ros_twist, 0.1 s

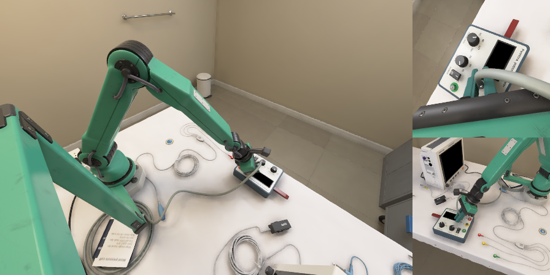R 421 -393 62, 43 -40 -81, -75 -65 -8, 11. Camera 38 -464 588, 50 48 -72, 69 -72 0

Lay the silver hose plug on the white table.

twist: {linear: {x: 0.003, y: -0.004, z: 0.090}, angular: {x: -0.07, y: -0.19, z: 0.00}}
gripper: {position: 0.000}
